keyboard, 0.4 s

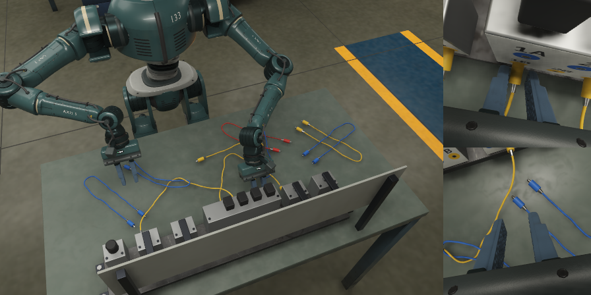R -295 911 599, 16 87 -47, -95 1 -31, 28. L 128 1001 601, 18 86 -47, -94 1 -35, 20. Base. Camera 1056, 0 78 62, 100 0 0

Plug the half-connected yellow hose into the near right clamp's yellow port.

R> d68 f8 w56 e20 L> d1 r16 w10 e3 z7
